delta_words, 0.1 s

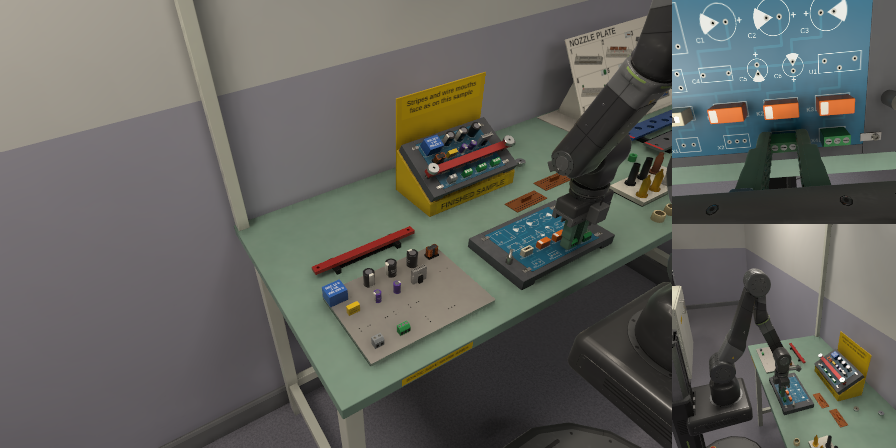R 455 662 745, 0 100 0, 88 0 47, 22. Base. Camera 693, -5 61 79, 100 8 0

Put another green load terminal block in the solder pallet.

R down 3 away 1 open 15 B500500500
